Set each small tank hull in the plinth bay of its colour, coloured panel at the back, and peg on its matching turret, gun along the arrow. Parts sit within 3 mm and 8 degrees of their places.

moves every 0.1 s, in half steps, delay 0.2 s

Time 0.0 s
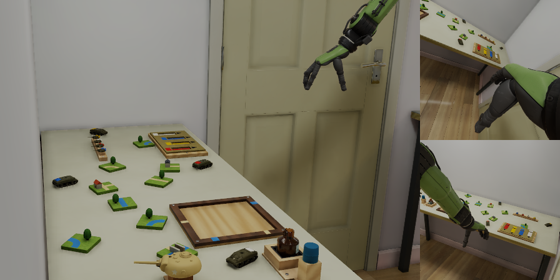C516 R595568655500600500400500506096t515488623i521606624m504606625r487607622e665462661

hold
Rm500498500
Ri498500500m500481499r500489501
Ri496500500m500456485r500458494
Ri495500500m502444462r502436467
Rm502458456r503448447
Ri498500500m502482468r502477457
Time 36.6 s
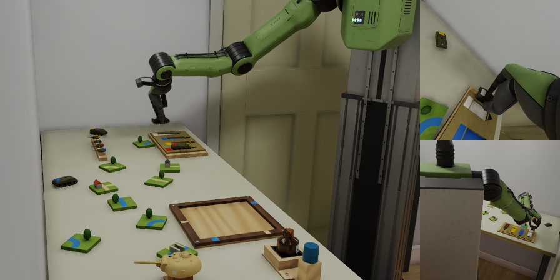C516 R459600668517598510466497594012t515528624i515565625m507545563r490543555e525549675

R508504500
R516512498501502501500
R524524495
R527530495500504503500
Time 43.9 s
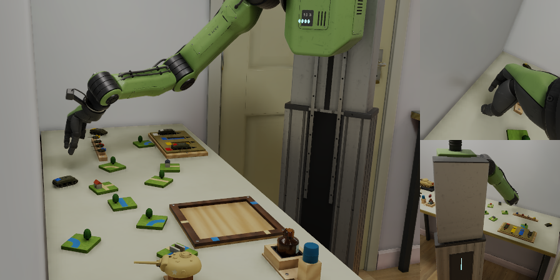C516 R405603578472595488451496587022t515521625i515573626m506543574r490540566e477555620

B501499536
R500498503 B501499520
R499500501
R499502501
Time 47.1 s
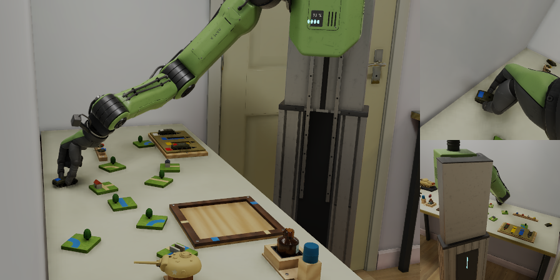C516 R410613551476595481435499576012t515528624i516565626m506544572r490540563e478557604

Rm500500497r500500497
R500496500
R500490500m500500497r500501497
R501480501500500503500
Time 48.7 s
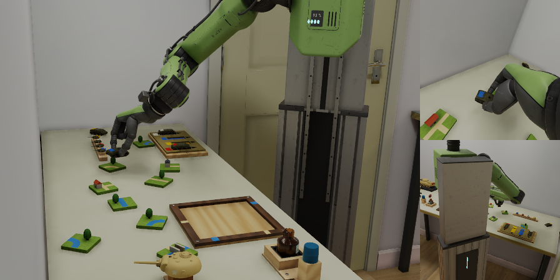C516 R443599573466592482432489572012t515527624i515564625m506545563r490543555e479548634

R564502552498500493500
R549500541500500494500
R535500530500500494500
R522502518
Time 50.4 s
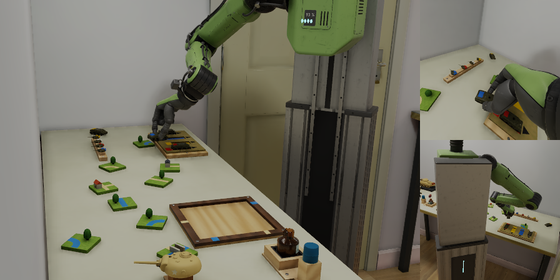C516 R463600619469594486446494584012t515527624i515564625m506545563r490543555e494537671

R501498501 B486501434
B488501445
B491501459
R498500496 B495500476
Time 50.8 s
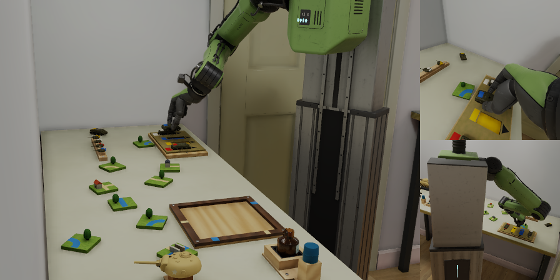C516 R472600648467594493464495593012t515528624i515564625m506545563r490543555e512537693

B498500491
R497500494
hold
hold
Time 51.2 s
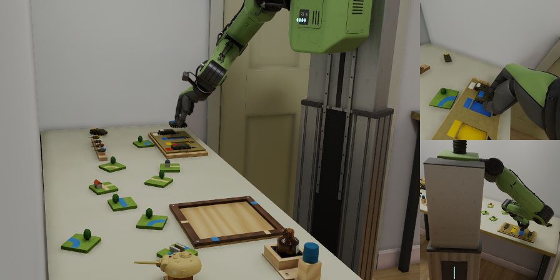C516 R476600656466594495470495595012t515528624i515564625m506545563r490543555e521537701

hold
hold
hold
R499508499499500499500
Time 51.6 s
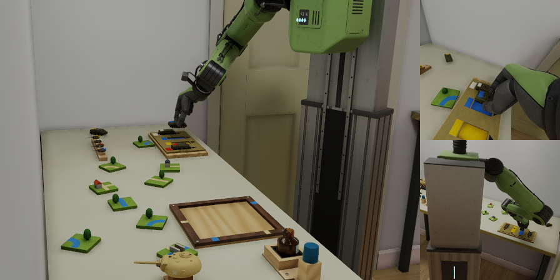C516 R475600655466594495470495595012t515528624i515564625m506545563r490543555e521538700

R497516497497500497500
R496526496496500496500
R496530499496500496500
R496528499496498496500
R499522499
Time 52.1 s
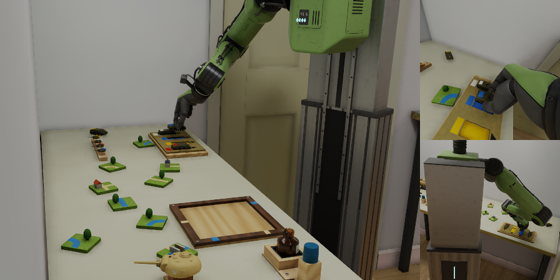C516 R475603655468594493470497595012t515528624i515564625m506545563r490543555e522540700

R500516500497500497500
R500512500
R500508500
R501506499
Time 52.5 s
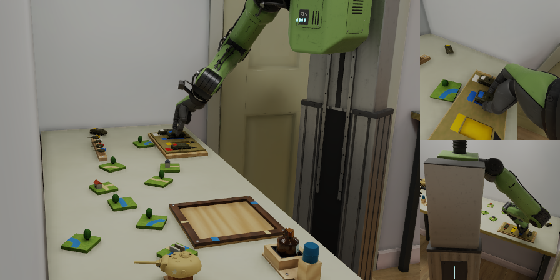C516 R474608655470595491469500595012t515528624i515564625m506545563r490543555e524542699

R501504499
R501504499500500500500
hold
R500504500500500500500
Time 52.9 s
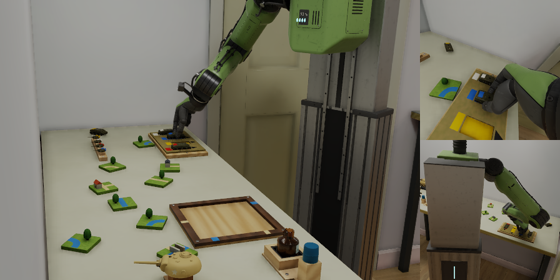C516 R474609654471595490469500595012t515528624i515564625m506545563r490543555e525542699

hold
hold
hold
Rt501505499i501496499
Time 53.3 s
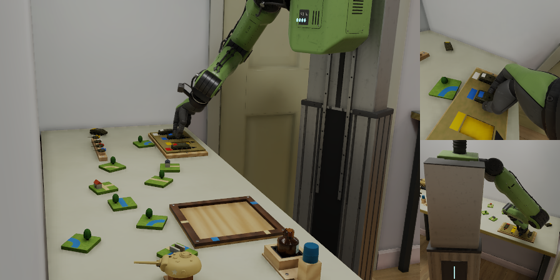C516 R474610654471595490469501595012t515527624i515564625m506545563r490543555e525543699

Rt500499500i500499500
Rt500498500i500501500
Rt500497500i500503500
Rt500497500i500504500
Rt500495500i500506500m500499503r500499503
Rt500497500m500499507r500498506
Rm500498507r500497507
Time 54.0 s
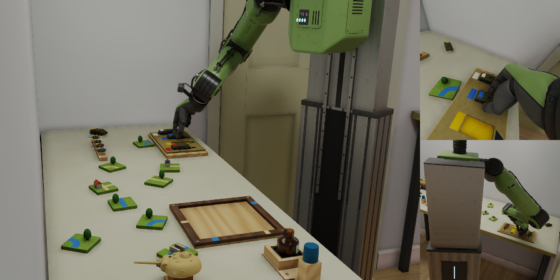C516 R474610654471595490469501595017t515524625i515568625m506545563r490543555e525543698

Rm500499507r500498506
Rm500500505r500499505
R501496499m500500502r500500503
R501490499501500501500m500501502
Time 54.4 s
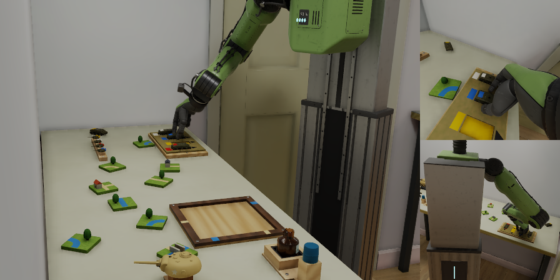C516 R474610654471595490469501595021t515521625i515572625m506543570r490540563e525543698

R499482499503500503500
R494474500504502504500r500500501
R480464498507508507500
R457458495510514512500
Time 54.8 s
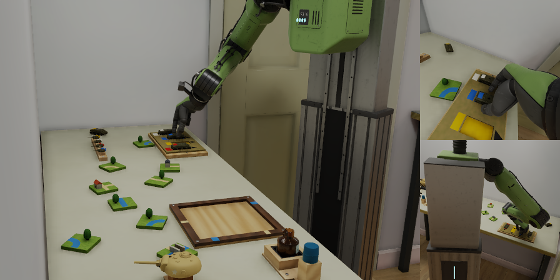C516 R474608654470595491469500595022t515521625i515572626m506543574r490540565e524542699

R431466495512518514500
R407480500510522512500
R394492504509524511500
R390500511506524508500
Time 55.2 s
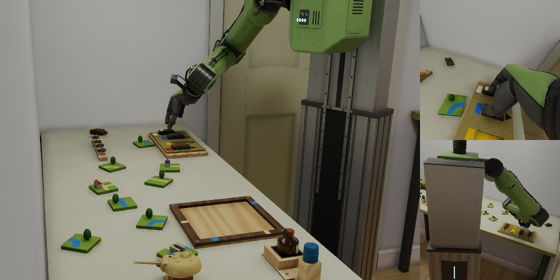C516 R465600654463593500478491597022t515521625i515572626m506544574r490540566e518545695

R390502514504526507500
R390500517502528504500
R392498521500528503500
R395498527497528500500
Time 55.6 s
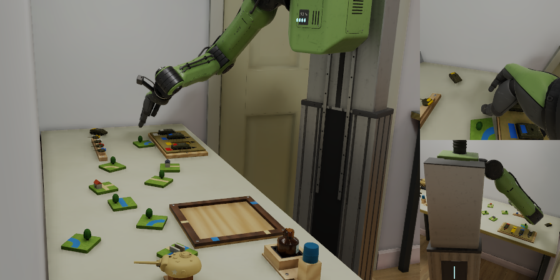C516 R442600656459590512497485599022t515521625i515572626m506544574r490540566e508551682

R400496530496528499500
R410496534493528499500
R423498535490526499500
R437502534489524500500
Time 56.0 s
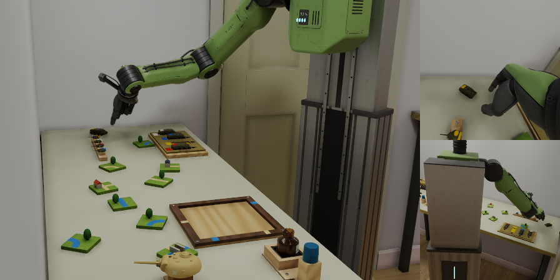C516 R420600662462591519518487597022t515521625i515572626m506544574r490540566e495552668

R453506530489522500500
R468510525490518499500
R481512517490512499500
R489510512494508500500
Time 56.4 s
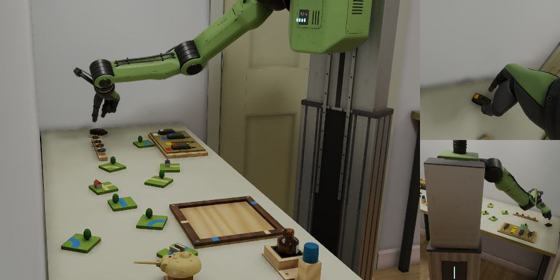C516 R406600669467593518536494593022t515521625i515572626m506544574r490540566e483547656

R494508506497504500500
hold
hold
R500498500500500500500
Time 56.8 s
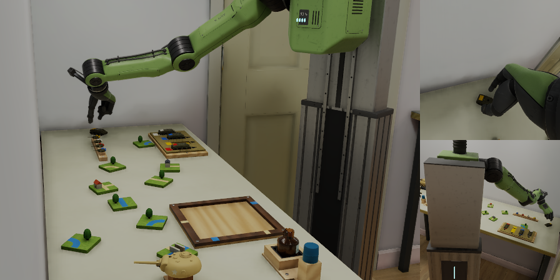C516 R403603671469594516542499591022t515521625i515572626m506544574r490540566e479544652

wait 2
R504508504500502500500
R507516510500504500500
R509528514
R507532515
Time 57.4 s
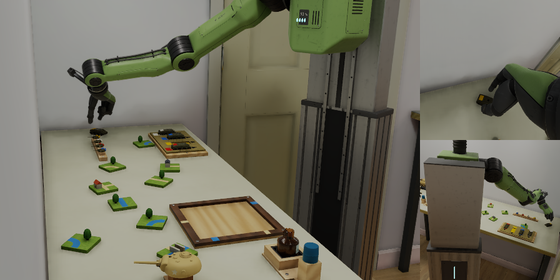C516 R404603672469594516542499591022t515521625i515572626m506544574r490540566e479544651

R506532511499498501500
R504526504
R503518500499496501500
R501514501
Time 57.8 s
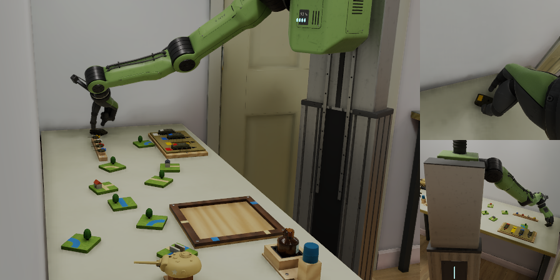C516 R405609675469594516543499590022t515521625i515572626m506544574r490540566e480545651

R500510500499498499500
hold
hold
hold
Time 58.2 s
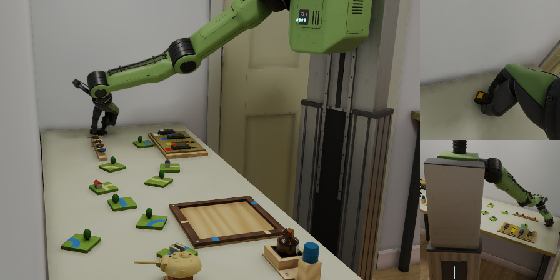C516 R405613675469594514541500591022t515521625i515572626m506544574r490540566e480545650

Rt500506500i500495500
hold
Ri500495500
Rt500505500i500494500
Rt500505500i500494500
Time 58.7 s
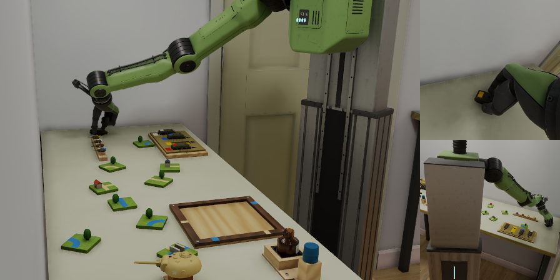C516 R405613675469594514541500591016t515525625i515569626m506544574r490540566e480545650

Rt500501500i500498500
Rt500505498i500495498r500500499
Rt500509497i501491497m500500497r500500497
Rt501510497
Rt501510498i502491498m500500497r500500497
Rm500500497r500500497
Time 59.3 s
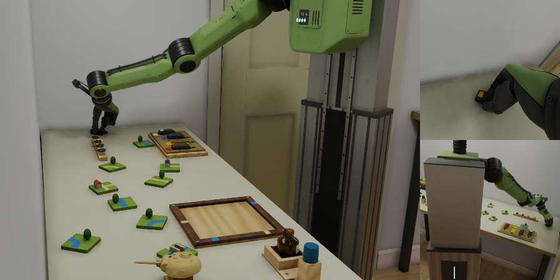C516 R405613675469594514541500591012t515528624i515565625m507544573r490540565e480545650

Rm500500497
Rm500500497r500500497
R500498500
R500492500503500500500m500500497r500501497
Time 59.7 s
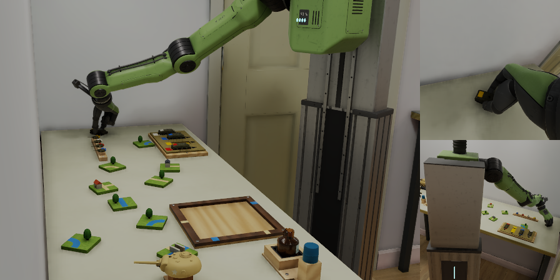C516 R405613675469594514541500591011t515529624i516566626m507544569r490540561e480545650

R501482499
R500472497506500500500
R503470494507496501500m500500497r500501498
R510474493510490504500
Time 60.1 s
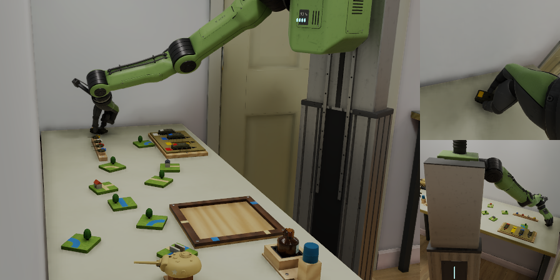C516 R405611675469594515541499591011t515529624i516566626m507544566r490541558e480545651

R519476488511486505500
R529472481513484507500m500501499r500501499
R540472475513482507500
R553474470512480508500
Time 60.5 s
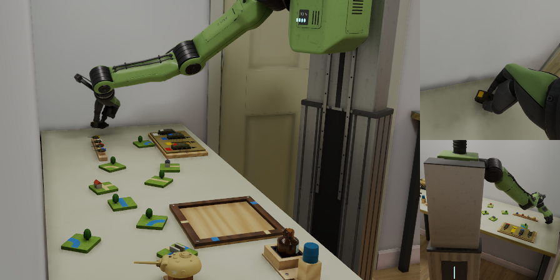C516 R407605673466592519536494593011t515529624i516566626m507544563r490542556e485548657

R567482467510480507500
R581490470507478507500
R593498472504476504500
R601502475502476504500
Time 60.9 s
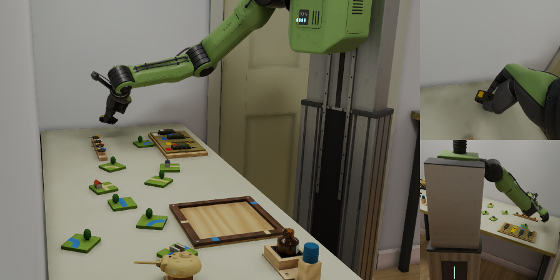C516 R418600667458588522523487597012t515529624i516566626m507545563r490543556e495551670

R606504479499478501500
R607504483496480499500
R609502487494482497500
R607502491493484496500
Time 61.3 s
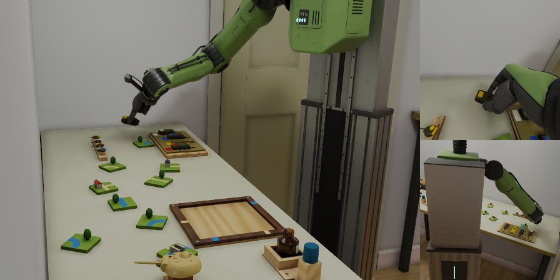C516 R439600662452586516506486599012t515529624i516566626m507545563r490543556e507549684

R603502493491486492500
R599502495491490489500
R589502499493496490500
R576500501494498489500
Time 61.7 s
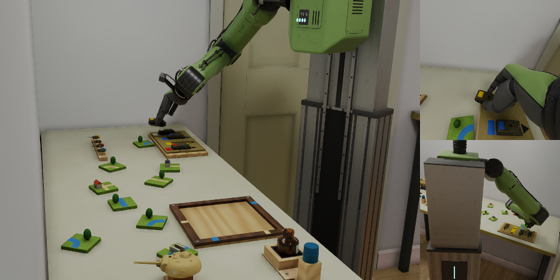C516 R461600660453588505493490599012t515529624i516566626m507545563r490543556e516543695

R559498498495500490500t502509498
R541498497497500492500
R524500498
R511500500
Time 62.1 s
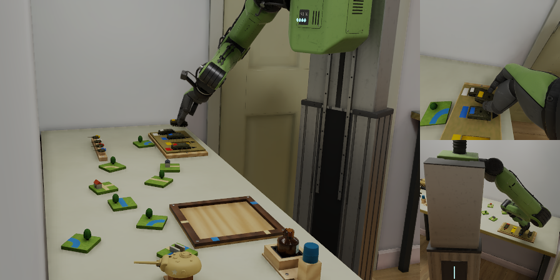C516 R478599659459591500491496599012t515529624i516566626m507545563r490543556e524540700

R503500500501502499500
hold
hold
B499500505
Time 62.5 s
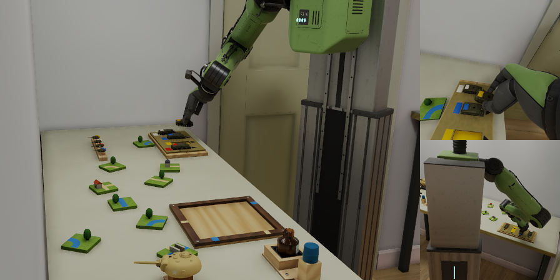C516 R481599659461592500491496600012t516529624i516565626m507545563r490543556e526541700

B495500519
B490500538
R501500499 B486499553
B485499559
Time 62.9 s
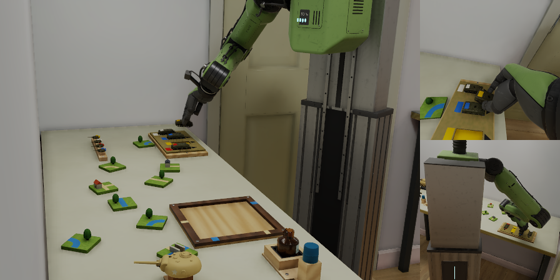C516 R481599657461592500489496599012t516529624i516565626m507545563r490543556e524541699

R500500497500498500500 B486499556
R499500499 B489499544
B493500526
R501500501
